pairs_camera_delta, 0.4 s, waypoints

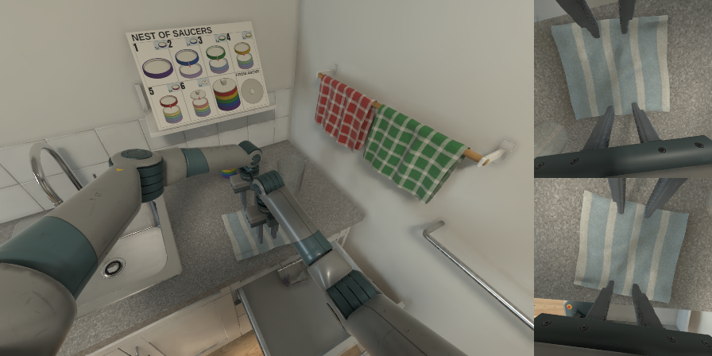R 0 207 836, -2 72 69, 92 -26 30, 39. L -64 109 943, -2 72 70, -92 27 -30, 40. Base. Head 10 42. Camera 1672, 0 -74 -67

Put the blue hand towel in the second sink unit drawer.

R: position x=+4 y=+23 z=+23 rotation rx=+0.5 ry=+0.9 rz=+0.0 | L: position x=+3 y=+21 z=+22 | head pan=-0.1 tilt=+0.0
